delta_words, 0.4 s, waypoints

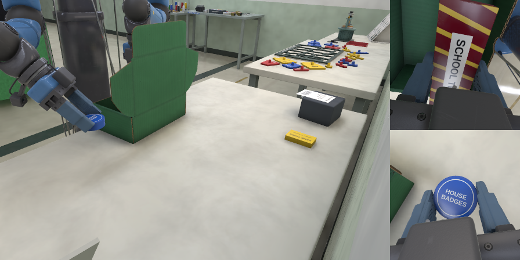R -226 275 559, 68 73 4, 8 -1 -100, 55. L -165 288 865, 1 100 1, -84 0 54, 53. Base. Camera 408, 2 47 88, 100 -4 0

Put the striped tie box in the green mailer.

R away 1 close 8 L left 1 down 46 near 2 cw 1 close 7 B500500500
